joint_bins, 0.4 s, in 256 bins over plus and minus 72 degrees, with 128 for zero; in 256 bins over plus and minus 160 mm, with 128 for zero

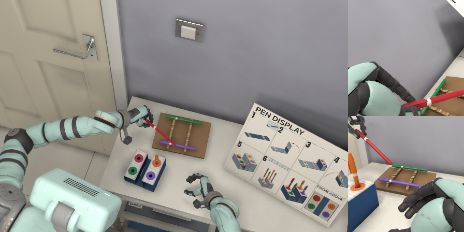R joints 11 55 -20 118 81 -47 50, 427 -178 89, -9 70 -71, 99 13 0, 27, tips 12 19 105, 18 59 105, 3 59 105. L joints 54 38 -44 106 50 -68 74, 559 24 170, 18 -36 -92, -92 28 -29, 1, tips 13 -29 105, 13 -47 106, 6 -38 56. Torso joints 231. Base. Camera -126 -296 1678, 44 15 -89, 38 -92 3

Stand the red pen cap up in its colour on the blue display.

128 128 128 128 128 128 128 86 128 128 128 128 128 128 128 128 128 139 142 120 147 137 120 101 0 128 128 128 128 128 128 128 128 128 128 128 128 128
